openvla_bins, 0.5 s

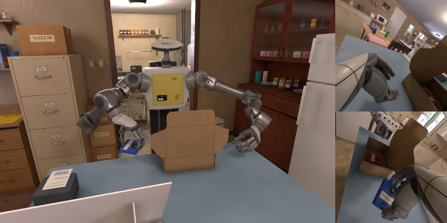R -164 147 893, 1 95 30, 94 9 -32, 75, tips 11 7 134, 25 97 135, 6 98 135, -11 93 131. L 345 162 969, -89 46 3, -13 -31 94, 35, tips 14 -25 134, 25 -77 135, 6 -76 135, -11 -77 131. Base. Camera 542, -2 -95 -31

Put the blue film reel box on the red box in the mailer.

205 115 154 126 86 114 148 128 128 128 128 128 128 128 128 128 128 128 128 128 128 128 128 128 128 86 128 128 128 128 128 128 128 128 128 128 128 128 128 128 128
